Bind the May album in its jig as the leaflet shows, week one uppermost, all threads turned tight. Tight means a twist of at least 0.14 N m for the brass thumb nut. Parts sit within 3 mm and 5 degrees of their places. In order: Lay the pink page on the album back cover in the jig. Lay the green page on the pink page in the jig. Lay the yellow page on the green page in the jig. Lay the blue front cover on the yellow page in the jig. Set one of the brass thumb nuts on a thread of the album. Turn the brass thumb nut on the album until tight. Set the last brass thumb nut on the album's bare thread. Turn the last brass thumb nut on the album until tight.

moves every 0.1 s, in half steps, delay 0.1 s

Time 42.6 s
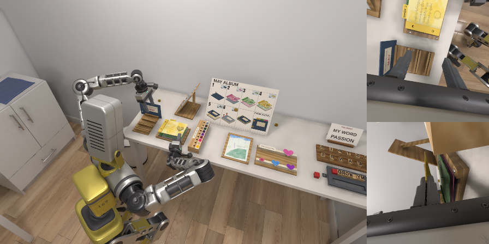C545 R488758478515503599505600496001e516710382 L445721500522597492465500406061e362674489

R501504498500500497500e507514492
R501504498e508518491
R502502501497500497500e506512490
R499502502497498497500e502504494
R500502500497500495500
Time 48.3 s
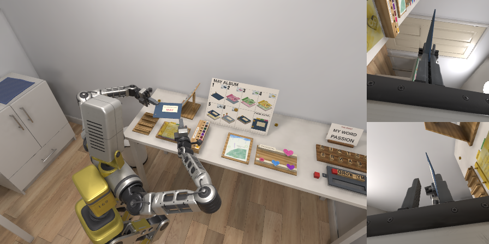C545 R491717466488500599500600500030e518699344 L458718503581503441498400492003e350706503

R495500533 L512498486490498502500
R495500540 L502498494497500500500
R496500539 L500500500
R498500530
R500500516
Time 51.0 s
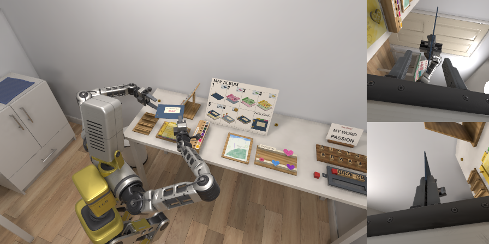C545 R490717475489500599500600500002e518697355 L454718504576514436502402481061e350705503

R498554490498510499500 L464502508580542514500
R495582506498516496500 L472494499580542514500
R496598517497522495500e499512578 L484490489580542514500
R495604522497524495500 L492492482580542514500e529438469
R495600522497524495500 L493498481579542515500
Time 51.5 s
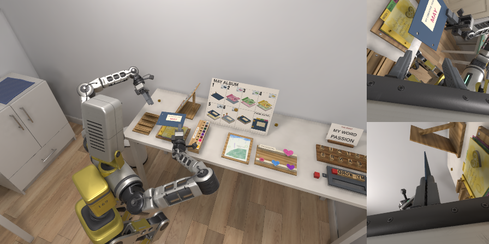C545 R489736475503502600503600498002e518699363 L446718504545570445493441420061e359688498

R497590516497518497500 L493510481578540514500
R498574509498512499500 L494518482575538511500
R499552502 L496518486557530510500e501472477
R499532502 L499514492536518507500e501494496
R500514500 L500508497516508503500
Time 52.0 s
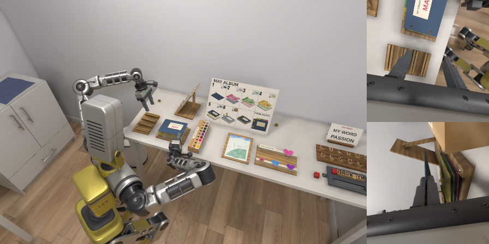C545 R488756478515503599505600496002e517711379 L445721500524596488467497406061e362675489

R500504500
R500500500
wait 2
R500502500
R499504502
R499504502498500499500
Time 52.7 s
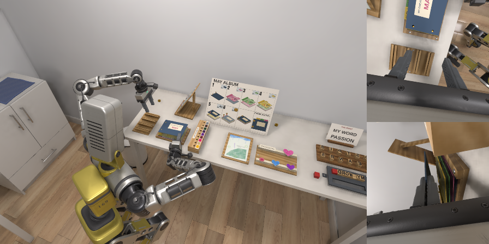C545 R489758478515503599505600496002e518712380 L445721500523597492465500406061e362676490

R500502500498500496500
R500502500498500496500
R500502500497500497500
R500502500495500496500
R500502500497500495500
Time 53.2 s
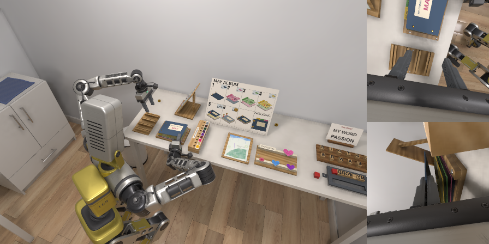C545 R488759479515505599507600494002e517712381 L445721500523597491465500406061e362676490

R499504502497500495500
R499500502497500497500
R500498500498500499500
hold
hold
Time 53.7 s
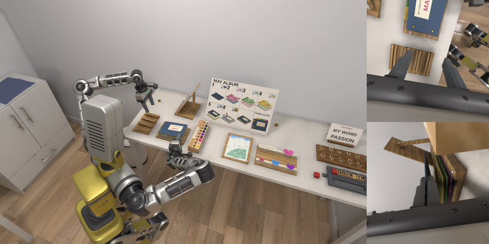C545 R488759479515507599511599491002e517710381 L445721500523597491465500406061e362676490

R500500500500500500521
hold
hold
hold
R500500494
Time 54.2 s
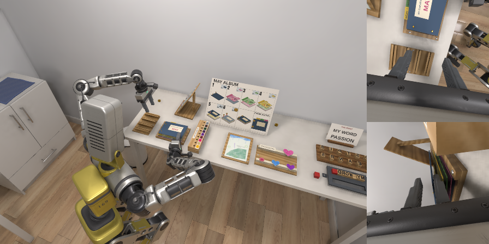C545 R488759479515507599511599492023e517710381 L445721500523597491465500406061e362676490

R499500486
R496496470
R492488454
R496466444
R501436443
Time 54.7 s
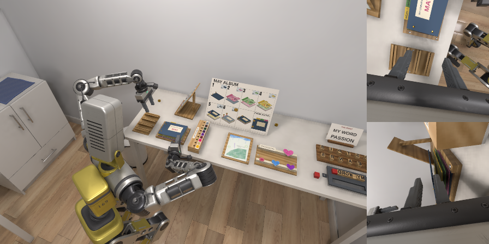C545 R487757471515507599511599491023e518709377 L445721500523597491465500406061e362676490

R510418443e495432417
R519420435
R522436440
R518458457
R510478479
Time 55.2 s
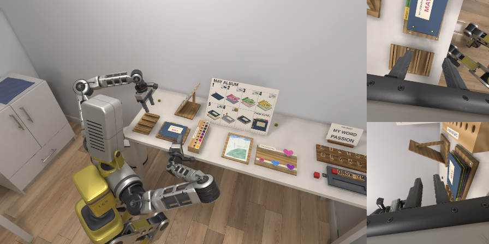C545 R491738455515507599511599492023e517695353 L445721500523597491465500406061e362676490

R504492493
R501498498
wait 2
R500496500 L500496500
R500484500e498484499 L500484500e500486500
R500468500e500468500 L500468500e500468500
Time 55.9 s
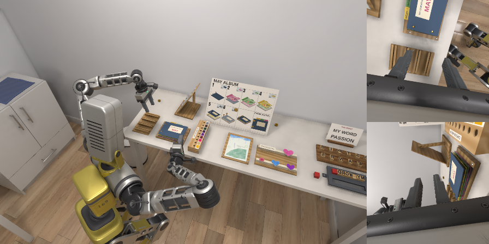C545 R492736453515507599511599491023e516694347 L445721500523597491465500406061e362675490

R500454500e498456499 L500454500e500456500
R500448500e497450495 L500446500e501454498
R500454500e497454497 L501452498e501456498
R500460500e500458500 L500460500e500460500
R500460500e500460500 L500462500e500460500
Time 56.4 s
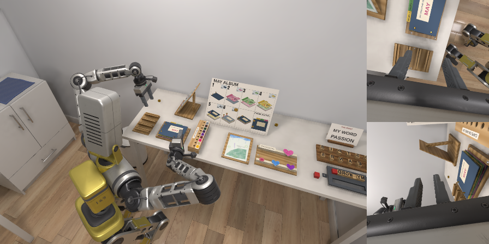C545 R492724453515507599511599492023e516683346 L445709500523597491465500406061e363665489

R500460500e500460500 L500462500e500460500
R500466500e503464503 L500466500e499462502
R500480500e505474507 L500478500e497468503
Re505488504
hold
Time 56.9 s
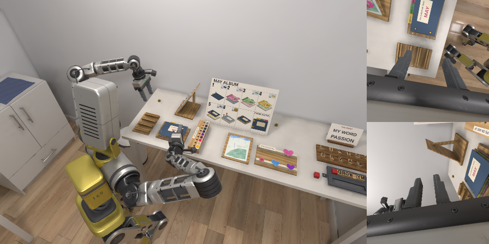C545 R492715453515507599511599491023e516673347 L445700500523597491465500406061e362655490

hold
hold
hold
R500498500 B500500498
B500500490
B501500478
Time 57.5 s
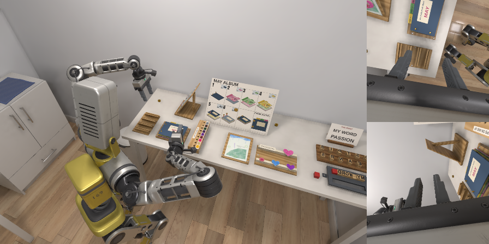C545 R492715453515507599511599491023e516673347 L445700500523597491465500406061e362654490

L503500500 B501500465
R503500500 B501500454
R501500498 B501500444
B501500436
R501500498 L501500498 B502500429
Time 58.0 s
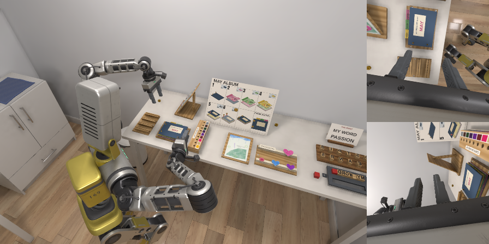C545 R501715440529507596509599490023e510673332 L461700493521597488452500412061e378654495

B502500425
B502500423
B501500423
B501500425
B502500429
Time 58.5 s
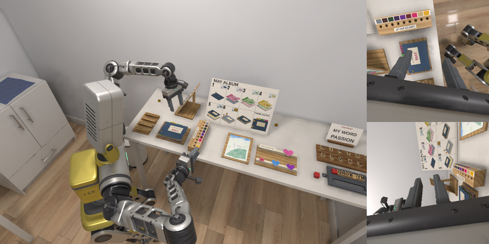C545 R513715411554507584506599488023e491673304 L489700473517597483430500429061e410654498

B502500435
B501500444
B501499453
B501500464
R500500503 L500500503 B501500476
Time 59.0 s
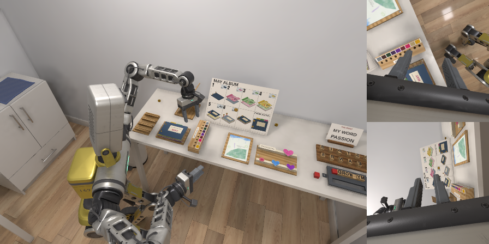C545 R516715386572507569503599487023e470673287 L507700451513597480415500447061e436654494

B500500488
B502500497
B509500499
B517500497
L503502500 B526500495
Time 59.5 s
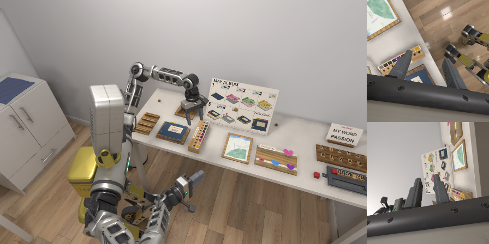C545 R517715381575507566503599487023e467673284 L511700447512597479413500451061e442654493

B533500493
B540500491
B547499490
B553499489
B558499488
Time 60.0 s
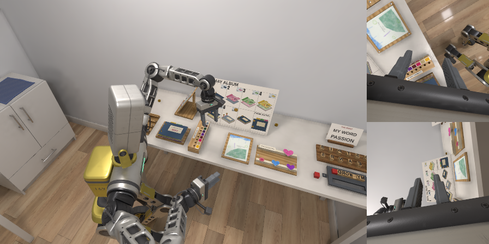C545 R536715378577507564502599486023e483673283 L532700444511597479411500454061e464654492

B562500487
B566499486
B569499486
B570499485
B571499485
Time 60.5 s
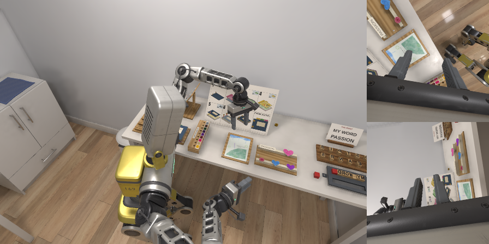C545 R570715371580507560502599486023e512673279 L569700437510597478409500458061e503654488

B571499485
B570499486
B568499486
B566499486
B562499487
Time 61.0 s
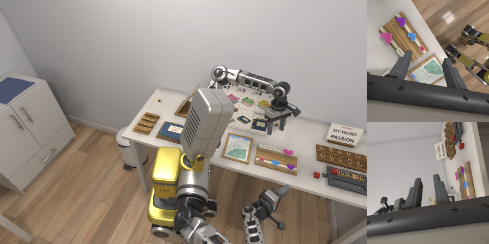C545 R607715362583507555501599486023e544673272 L610700428509597478407500463061e547654482

B557500488
B551500489
B546500490
B539499492
B532499494
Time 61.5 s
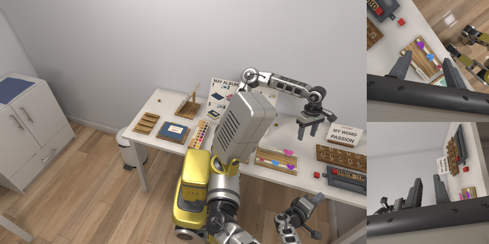C545 R635715353585507551500599486023e569673266 L641700419508597477406500467061e581654476

B524500495
B516500496
B508500498
hold
hold
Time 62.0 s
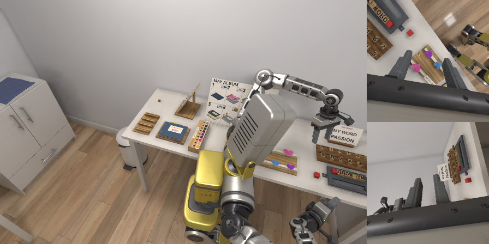C545 R647715348586507550500599486023e579673263 L654700414507597477405500469061e594654473

hold
hold
L500500503500500500486
L500500518502498501500
L500500540502494504500
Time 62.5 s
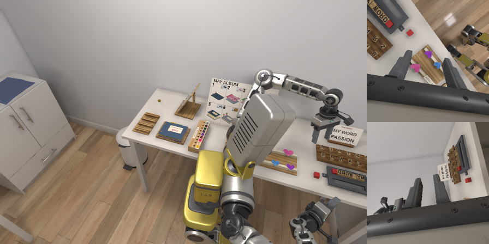C545 R646715349586507550500599486023e579673263 L653700415507597477405500469049e594654473

L500500579505488510500
L500500613510480513500
L499500631513476516500
L496500636514474517500
L498500638516474519500
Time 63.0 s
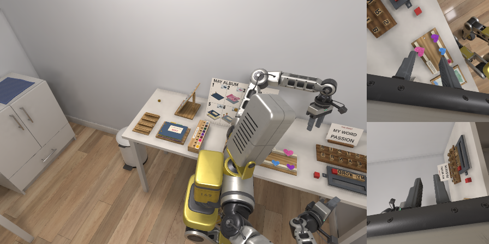C545 R646715349586507550500599486023e579673263 L653700438501599483410493456047e590659480

L499502639517474517500
L499502639518474516500
L498500641518474516500e504498495
L498498641520474514500
L499498639521474513500
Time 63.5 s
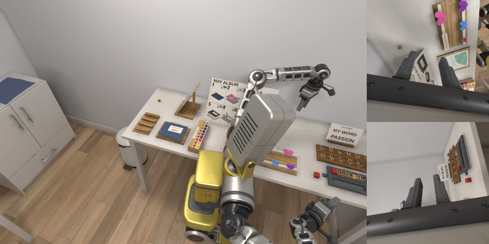C545 R646715349586507550500599486023e579673263 L652701475488599495425488435047e589661483

L499504639521474513500
L500514632521474513500
L499554594522474511500
L498600551522476511500
L499626523519480508500
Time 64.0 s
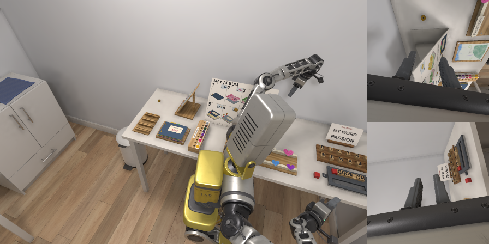C545 R646715349586507550500599486023e579673263 L651705508476597508445493417047e597665481

L501634508516484506500
L502634501
L502634501
L501628498500500500500
L501616498
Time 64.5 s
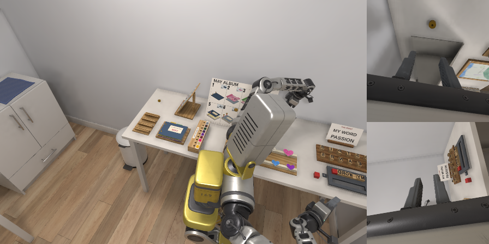C545 R646715349586507550500599486023e579673263 L651741511469594515455500411047e599675486

L501586498
L500552500
L500522500
hold
hold
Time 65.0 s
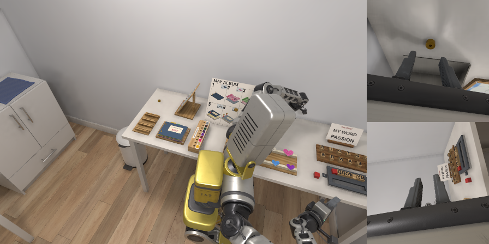C545 R646715349586507550500599486023e579673263 L651761511469594515455500411047e603683487

hold
hold
L498518499
L497536500
L494542500
L496538499
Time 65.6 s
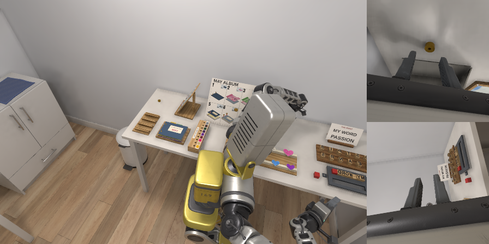C545 R646715349586507550500599486023e579673263 L651765511469594515455500411047e604684487

L496530499
L497520500
L500510500
L500504500
hold
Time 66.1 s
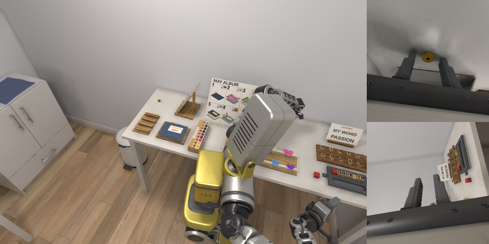C545 R646715349586507550500599486023e579673263 L650772511469594515455500411047e605687487

hold
hold
L500500500500500500460
L500500500500500500460
L500500500500500500462
hold
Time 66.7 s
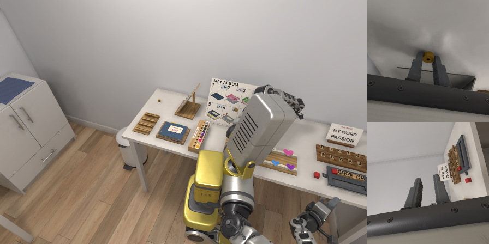C545 R646715349586507550500599486023e579673263 L650772511469594515455500411021e605687487

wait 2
L500480500
L500456500
L500424500
L500398500e471466507
L500384500
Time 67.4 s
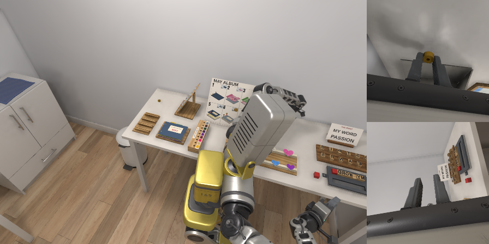C545 R646715349586507550500599486023e579673263 L650760511470594515455500411021e600681488

L500384500
L500384500
L500384500
L500384500
L500384500
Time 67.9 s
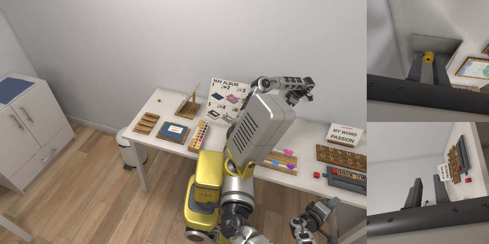C545 R646715349586507550500599486023e579673263 L650731511470594515455500411021e597672486

L500384500
L500388500
L498414499
L500446497
L500476500
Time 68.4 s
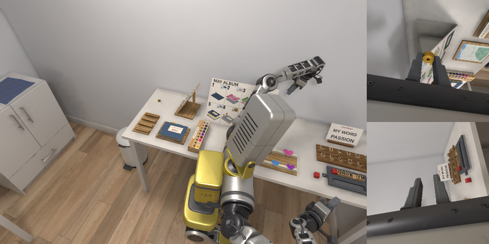C545 R646715349586507550500599486023e579673263 L650702511470594515455500411021e600664477

L502492501
hold
hold
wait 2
L499502502
hold
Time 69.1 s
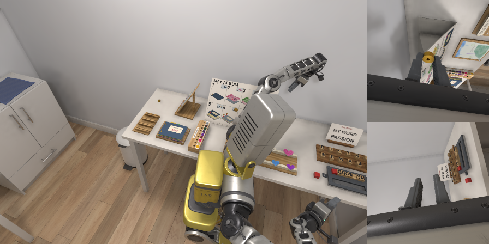C545 R646715349586507550500599486023e579673263 L650699511469594515455500411021e602663476

hold
hold
B498500500
B494500500
B487500500
B480500500
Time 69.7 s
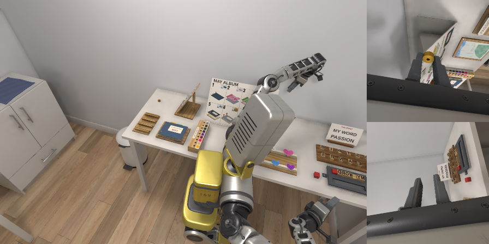C545 R645715349586507550500599486023e578673264 L648699511469594515455500411021e601663476

B474500500
B468500500
B461500500
B455500500
B451500500
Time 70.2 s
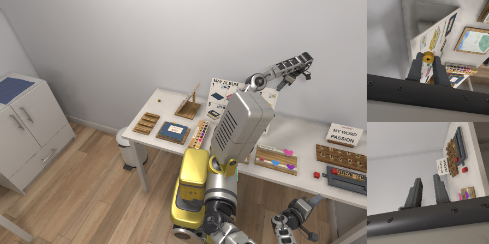C545 R628715352586507550500599486023e563673266 L632699514469594515455500411021e586663479

B446500500
B442500500
B438500500
B434500500
B431500500
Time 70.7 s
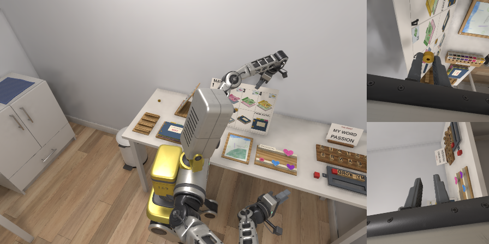C545 R598715358586507550500599486023e533673272 L601699520469594515455500411021e556663484

B430500500
B428500500
B427500500
B427500500
B427500500
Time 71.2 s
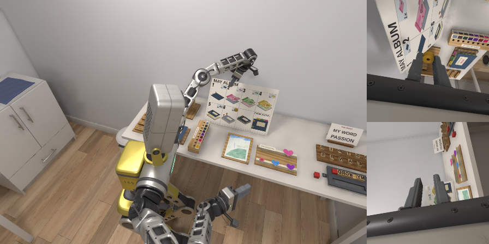C545 R559715365586507550500599486023e496673279 L563699527469594515455500411021e518663491

B428500500
B430500500
B432500500
B435500500
B438500500
